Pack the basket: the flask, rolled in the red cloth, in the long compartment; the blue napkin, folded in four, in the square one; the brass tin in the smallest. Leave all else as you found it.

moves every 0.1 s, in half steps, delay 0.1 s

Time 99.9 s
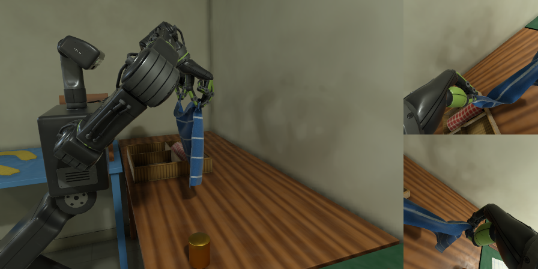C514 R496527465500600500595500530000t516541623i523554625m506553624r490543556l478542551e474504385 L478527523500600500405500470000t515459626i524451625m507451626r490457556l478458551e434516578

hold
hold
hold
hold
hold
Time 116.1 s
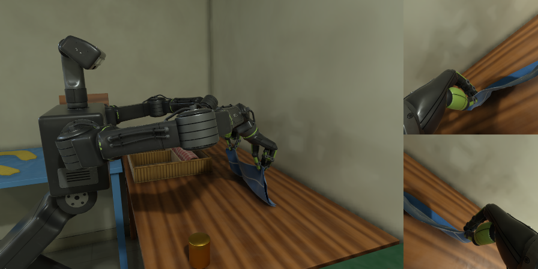C514 R547589480501600500595499530000t515536625i524547625m506548626r490543556l478542551e494534400 L527589540501600500405501470000t515464626i524449625m507450627r490457556l478458551e442545579

R427542477 L427542479
R431542480 L431544480e476514523
R433546480 L433546480
R435546481 L435544481
R437546481e494516480 L437544481
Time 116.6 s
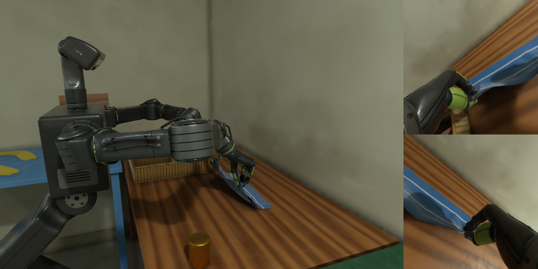C514 R530600474500600500595500530000t515536625i524547625m506548626r490543556l478542551e492537392 L511600535500600500405500470000t515464626i524449625m507450627r490457556l478458551e436549585

R437548481e495516485 L437548481
R436548483 L436548483
R435548481 L437548481
R439544482 L441542482
R463526489 L461524489
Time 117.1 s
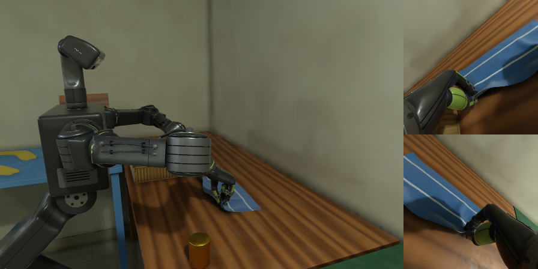C514 R513613469500600500595500530000t515536625i524547625m506548626r490543556l478542551e491543387 L494613529500600500405500470000t515464626i524449625m507450627r490457556l478458551e431556588

R486506497 L486508497
hold
hold
hold
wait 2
L500496500
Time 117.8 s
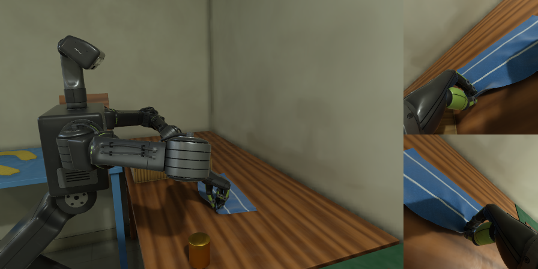C514 R510615468500600500595500530000t515536625i524547625m506548626r490543556l478542551e490545386 L491615529500600500405500470000t515464626i524449625m507450627r490457556l478458551e430559589

hold
L500498500
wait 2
Rt501511496i499498499m500497497r500500501 Lt501486496i499503499m499505496r500500501l500500501
Rt500496499i501513502m501513500r500499502l501498502 Lt500502499i501489502m500489499r500501502l500500503
Rt500480499i503528502m500529500r500499505l500499504 Lt500520499i501474501m500476500r500501505l501502507
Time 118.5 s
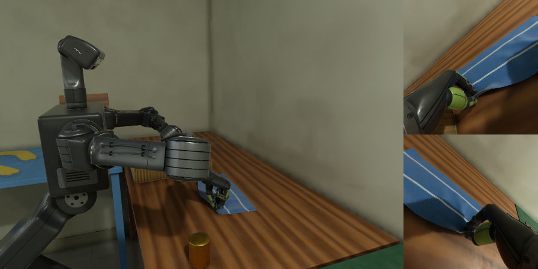C514 R510615468500600500595500530000t515537625i524548625m507549626r490543556l478542551e490545386 L491615529500600500405500470000t515463625i524448626m507449627r490457556l478458551e430559589

Rt500473500i500532500m500532500r500498505l500498505 Lt499527499i500474500m500474500r500502505l501502504
Ri498519499m499523499 Li499483499m499479499l500501502
Ri498511499r500500502l500500502 Li499489499m499488499r500500502l500500502
Rr500500502l501500502 Lt500504500r500500502
Rr500500502 Lr500500502
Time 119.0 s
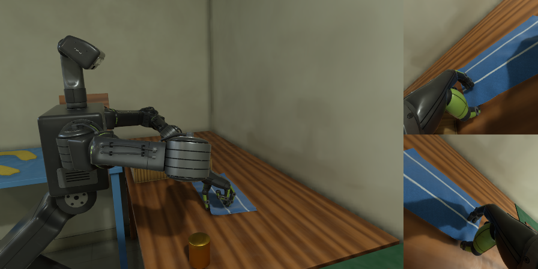C514 R510615468500600500595500530055t515511624i524580626m506583625r490541562l478539556e490545386 L491615529500600500405500470054t515488624i524420626m507419626r490459562l478460557e430559589

Rr500500502l500500502 Lr500500502l501500501
Rr500500502l500500502 Lr500500502l501500501
hold
Rr500499501 Ll500501501
R498480500r500499501 L498480500r500501501
R498448501500498500500e495470495 L500446500500502500500
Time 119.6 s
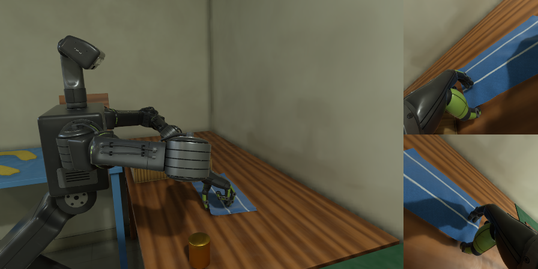C514 R510615468500600500595500530059t515510624i524583626m506584625r490541566l478539560e490545386 L491615529500600500405500470058t515490624i524416626m507417626r490459565l478461559e430559589

R498432501500494500500e492458492 L502430500500506500500
R497438503500488500500 L508438500500512500500
R499454504500480500500 L516454500500520500500
R499468506500472500500 L524470502500528498500e493476504
R498480508500468500500 L526480502500532498500e490480508
